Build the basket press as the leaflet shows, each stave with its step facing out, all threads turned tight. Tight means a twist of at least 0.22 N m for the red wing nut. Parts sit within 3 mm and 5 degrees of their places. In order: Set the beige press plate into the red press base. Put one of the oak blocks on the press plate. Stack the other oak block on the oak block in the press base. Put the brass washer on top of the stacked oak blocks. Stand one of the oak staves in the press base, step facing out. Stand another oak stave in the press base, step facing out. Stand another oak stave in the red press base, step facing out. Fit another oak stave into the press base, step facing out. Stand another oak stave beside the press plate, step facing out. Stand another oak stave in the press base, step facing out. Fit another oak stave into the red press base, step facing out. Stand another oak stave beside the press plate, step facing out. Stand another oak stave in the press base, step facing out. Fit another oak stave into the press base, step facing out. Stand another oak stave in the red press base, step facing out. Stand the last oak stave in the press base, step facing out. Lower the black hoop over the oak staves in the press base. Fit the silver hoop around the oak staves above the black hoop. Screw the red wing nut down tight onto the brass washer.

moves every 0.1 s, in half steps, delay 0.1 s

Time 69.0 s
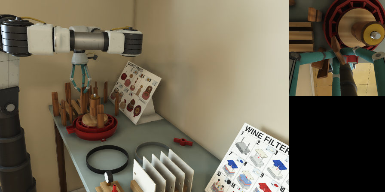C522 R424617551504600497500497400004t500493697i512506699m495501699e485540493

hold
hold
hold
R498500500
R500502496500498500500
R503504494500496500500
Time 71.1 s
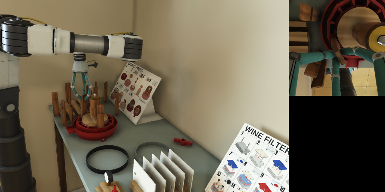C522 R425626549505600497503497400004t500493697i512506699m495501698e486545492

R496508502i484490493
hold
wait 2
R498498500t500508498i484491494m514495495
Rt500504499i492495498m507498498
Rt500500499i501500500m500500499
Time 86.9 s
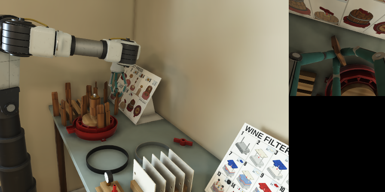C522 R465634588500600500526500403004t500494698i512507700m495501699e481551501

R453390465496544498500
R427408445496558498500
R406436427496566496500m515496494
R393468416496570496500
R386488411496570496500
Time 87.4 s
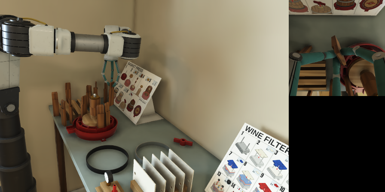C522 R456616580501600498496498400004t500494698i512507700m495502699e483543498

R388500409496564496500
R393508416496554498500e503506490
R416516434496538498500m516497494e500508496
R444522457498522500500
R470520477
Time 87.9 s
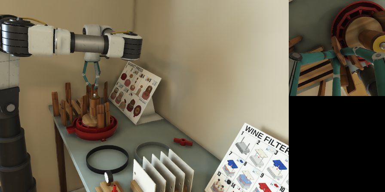C522 R434616563503600496455498411004t500494698i512507700m496502699e485544495

Rt500510496i483491493m514492493
hold
hold
R496498500i484490493m515493494
hold
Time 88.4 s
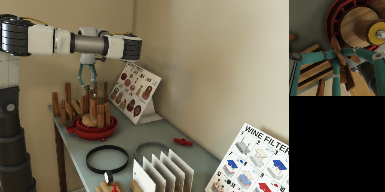C522 R431618560503600495452497413004t500494698i512507700m495501698e484546495

R496498498
R499500494
R499502490
R501502486500498500500
R501504486
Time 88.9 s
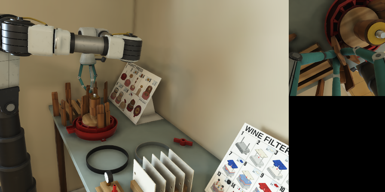C522 R431619559503600495452497412004t500494698i512507700m495501699e485546494

R501504486500496500500
R499506488
R499506492
R499508494
R498510498
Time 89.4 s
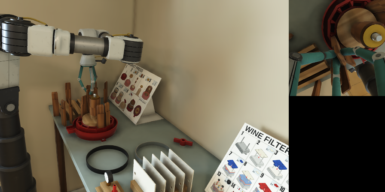C522 R432620557503600495453497412004t500494698i512507700m495501699e486546491

R498512500
R498514502
R496514502
R496514502
R498512502
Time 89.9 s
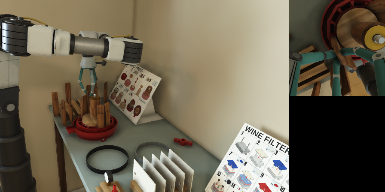C522 R432623556503600495453497412004t500494698i512507700m495501699e485548491

R498512502
R498512502
R498512502
R498512504
R498512504
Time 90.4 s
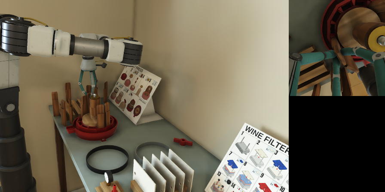C522 R432626557503600495453497412004t500494698i512507700m495501699e485549491

R498510502
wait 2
Rt500508497i488493495m511495495
Rt500503499i496498499m504498499
Rt500499500i501500500m499500500
Rt500499500i501500500m499501500
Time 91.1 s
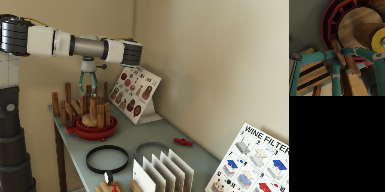C522 R432628557503600495453497412005t500493698i513508700m495501699e485550491

Rt500498500i501501500m498501500
Rt500498500i501501500m498501500
Rt500494500i504503500m494504500
Rt500493501m493505501
Rt500494501i502501500m494505501
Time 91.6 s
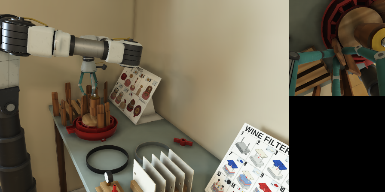C522 R432628557503600495453497412016t500488699i516510700m490504699e485551491

Ri499499500
R496494502t500498500i497498500
R496468502m499501500
R497438506t500497500i501500500m497502500
R496414526500506500500t500496500i503502500m496503500
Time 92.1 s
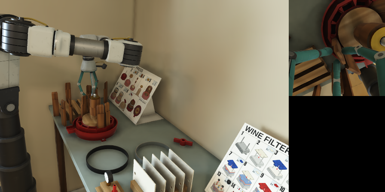C522 R432626557503600495453497412022t500483699i515509700m485508700e485550492

R495410552502512500500
R492440586502520500500t500498500
R491480612504526500500
R490514626504530500500
R492530630506532501500
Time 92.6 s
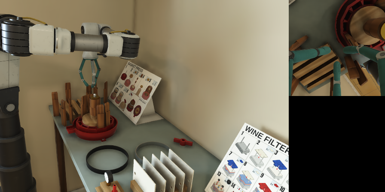C522 R432614572502600496444498417030t500479699i518511700m482511700e482544500

R492536630506530501500
R492540624506528501500
R492542604504520500500
R492542580504514500500
R495530548
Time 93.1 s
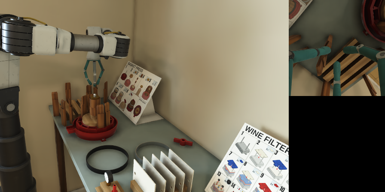C522 R430622597500600498429499430030t500479699i518511700m482511700e471548517

hold
hold
hold
hold
hold
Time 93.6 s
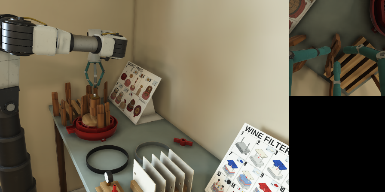C522 R430625601500600499427500431030t500479699i518511700m482511700e468550521

R496518498500498500500
R496538498
R496554498
R496554500500498500500
R496538500
hold
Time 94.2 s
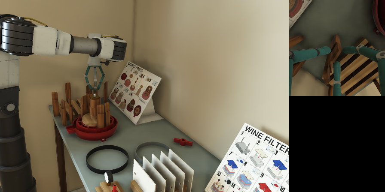C522 R430633601500600499428499430030t500479699i518511700m482511700e467553521

hold
Rt500503500i497498500m503498500
Rt500505500i495497500m505497500
hold
Rt500505500i495497500m505497500
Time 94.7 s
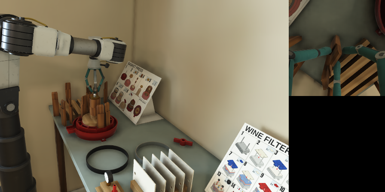C522 R430635601500600499429499430024t500482699i516509700m484509700e467555521

Rt500505500i495497500m505497500
Rt500505500i495497500m505497500
Rt500501500i495497500m505497500
Ri499499500m505496500
Ri500499499m506496499
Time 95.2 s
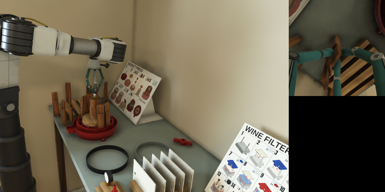C522 R430635601500600499429499430011t500487700i509506700m491506700e467555521

Rt500500499i501500499m506496499
Rt500507498i492495497m506496497
Rt500512496i486492495m509493495
R498494498t500515495i483490493m514490492
R498468498i486490494m515489492
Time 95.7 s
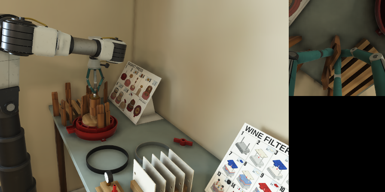C522 R430635601500600499429499430005t500487699i506504699m496504700e467555521

R501434492500496500500i488490494
R508404479502492498500i486491494m514490493
R516390457502488498500
R531400431502486498500
R543420406502482498500
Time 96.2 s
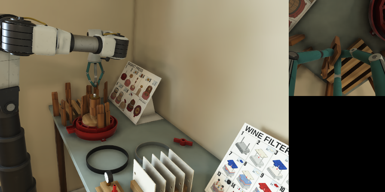C522 R432623598501600500431501428004t500487699i505504699m496504699e471549518

R553448388502480498500
R558468379502480498500
R558482375500480498500
R558490375500482498500
R555504381500484498500
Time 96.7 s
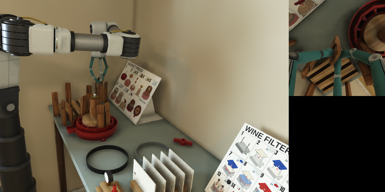C522 R443612577502600503441503419004t500487699i505504699m496504699e484543497

R550518392500486498500e534500375
R533532425500490498500
R518540458
R503532486
R498518498
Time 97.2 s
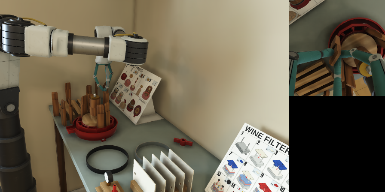C522 R452616557503600504449505414004t500487699i505504699m496504699e490544475

hold
hold
hold
R496500498
R495502493500498500500
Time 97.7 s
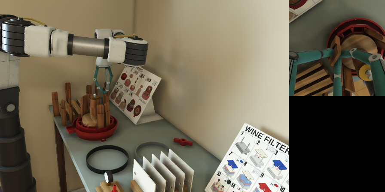C522 R453618557503600504449505414004t500487699i505504699m496504699e490545475

R493502489
R491502489
R491502489
R491504489500498500500
R493506489
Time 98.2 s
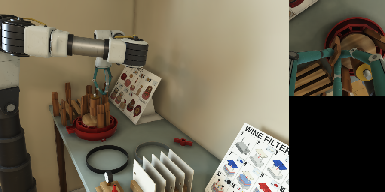C522 R452619555502600504450505414004t500487699i505504699m496504699e490545474

R495508493
R496510496
R496512500
R496514500
R496514502
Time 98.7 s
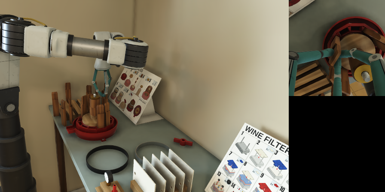C522 R451622554502600504450505413004t500487699i505504699m496504699e490546473

R496512502
R498512502
R498512502
R498512502
R498512502
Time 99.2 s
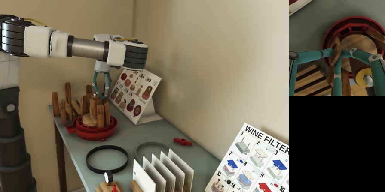C522 R451625554502600504450504413004t500487699i505504699m496504699e490548473

R496512504
R496512504
R496512504
R496508502
hold
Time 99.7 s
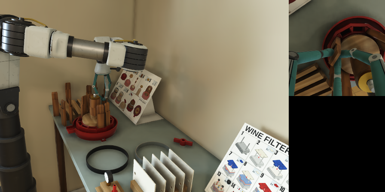C522 R451628555502600504450504413004t500487699i505504699m496504699e490549473

R498500500
hold
R498500500
hold
Rt500510497i490493496m510493495
Rt500503499i497498499m504497499
Rt500499500i501500500m499500500
Rt500499500i501500500m499500500
Rt500499500i502501500m498501500
Rt500498500i502501500
Rt500495500i506503500m494503500
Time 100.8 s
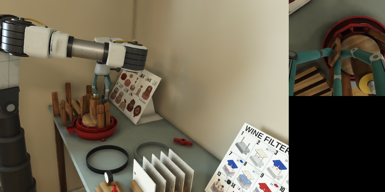C522 R451628555502600504450504413009t500485699i506506699m494505700e490550473

Rt500495500i507503500m492504500
Rt500498500i506502500m493503500
Rt500501500m496501500
R496494500t500503500
R496468502i501500500
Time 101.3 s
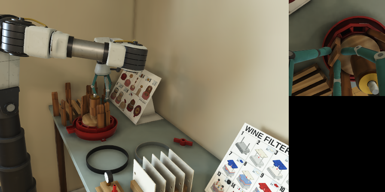C522 R451628555502600504450504413022t500481699i514508699m486509700e490550473

R491440505t500497500i504502500m496502500
R469426525502500498500
R443434549504500498500
R419458571506498499500
R406482585506498499500e472498602
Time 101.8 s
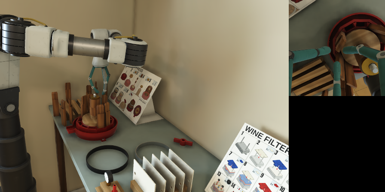C522 R446618559503600505450506413030t500479699i518510699m482511700e489546478

R399500589508498499500e466500605
R397506591510498499500e460506603
R395508589512498499500
R397508591512498497500
R397508589514498497500
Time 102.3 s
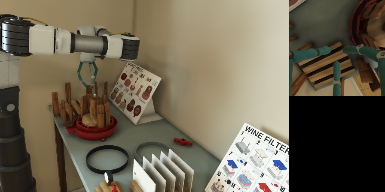C522 R426618578503599511452512413030t500479699i518510699m482511700e482546500

R397508591514498497500
R397508589514498499500
R397508589512498499500
R397508589512498499500
R397508591512500497500
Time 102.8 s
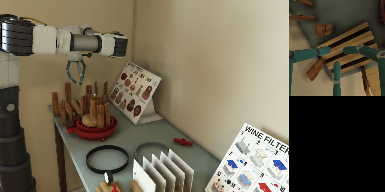C522 R406620597505598520453520414030t500479699i518510699m482511700e469549520

R397510591510500497500
R399510589510498499500
R415516574508498499500
R434522556
R461518532
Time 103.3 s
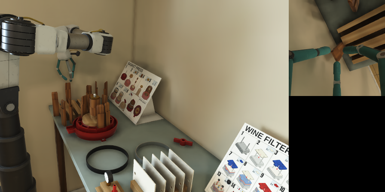C522 R387622616506597526454525415030t500479699i518510699m482511700e450550537

R480510516
hold
hold
hold
hold
hold
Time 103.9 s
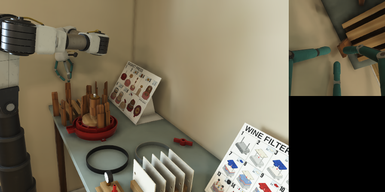C522 R383624619506596527454526415030t500479699i518510699m482511700e445551540

R498498498
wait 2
R496518500500504500500
R494538501500508500500
R494554501
R494554501
R496538500
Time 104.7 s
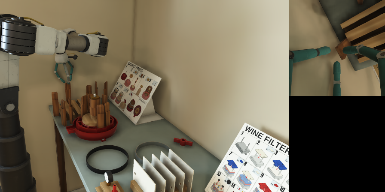C522 R383629619506596526452526416030t500479699i518510699m482511700e444554540

hold
R498506500
Rt500502500i499499500m503498500
Rt500505500i497498500m505497500
hold
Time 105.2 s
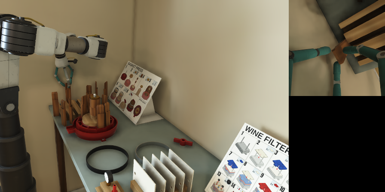C522 R383634619507596526451526417029t500479699i518510699m482511700e444556540

Rt500505500i497498500m505497500
Rt500505500i497498500m505497500
Ri497498500
Rt500505500i497498500m505497500
Rt500505500i496498500m505497500
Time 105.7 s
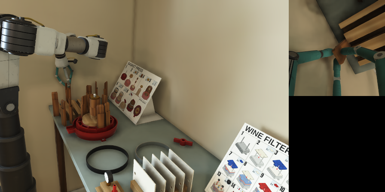C522 R383634619507596526451526417014t500487699i513507699m490506700e444557540

Rt500505500i501501500m505497500
Rt500505500m500500499
Rt500506500
Rt500502500m502500500
Rt500504498i493496498m508496498
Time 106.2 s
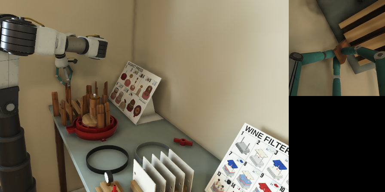C522 R383634619507596526451526417009t500494700i515509700m493504699e444556540

Rt500508496i487492496m514492495
R498494500t500511495i483490494m517490493
R498466500m516491493
R498430500t500511496
R498392500
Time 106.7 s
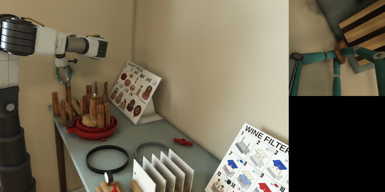C522 R383633619507596526451526417004t500495699i513508699m496502699e444556540

R496368500
R496356498498502500500
R500354496498504500500
R509356487496508500500
R525364474494512499500
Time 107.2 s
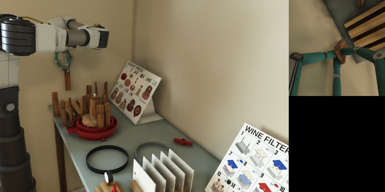C522 R383608619507596526450526417004t500495699i513508699m496502699e445543541

R549384454490516499500
R568408434488518499500
R588442418488520499500
R597468407488522497500
R602490403486522497500e583472426
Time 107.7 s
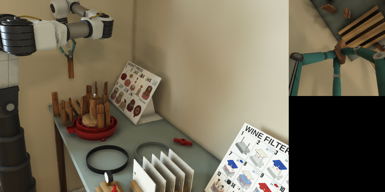C522 R394586609509598520442522421004t500495699i513508699m496502699e453531537

R602500401486524497500e580464421
R602504401486524497500e574452417
R602504401486526497500e570466414
R602504403486526495500e567478412
R602508403486524495500e561478409
